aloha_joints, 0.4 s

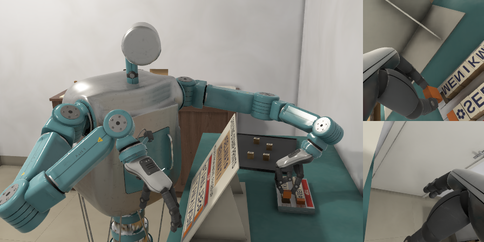R joints 66 50 -35 132 55 -107 55, 468 -239 176, 0 0 -100, 100 0 0, 96, tips 15 -12 123, 21 106 124, 4 106 125. L joints 90 35 -80 57 118 -101 -123, 535 230 67, 10 -17 -98, 82 57 -1, 9, tips 15 -29 124, 15 -63 125, 7 -45 62. Torso joints 260. Base. Camera 1032 -710 650, -68 66 -32, 71 71 -3
[1.564, 0.603, -1.390, 1.001, 2.062, -1.766, -2.147, 0.10, 0.015, -0.029, 0.124, 0.015, -0.063, 0.125, 0.007, -0.045, 0.062, 1.149, 0.880, -0.608, 2.296, 0.965, -1.864, 0.960, 1.00, 0.015, -0.012, 0.123, 0.021, 0.106, 0.124, 0.004, 0.106, 0.125, 0.260, 0.000, 0.000, 0.000]

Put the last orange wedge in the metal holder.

[1.558, 0.606, -1.390, 1.011, 2.054, -1.755, -2.148, 0.00, 0.016, -0.044, 0.119, 0.017, -0.049, 0.121, 0.007, -0.045, 0.062, 1.149, 0.880, -0.608, 2.296, 0.965, -1.864, 0.960, 1.00, 0.015, -0.012, 0.123, 0.021, 0.106, 0.124, 0.004, 0.106, 0.125, 0.260, 0.000, 0.000, 0.000]
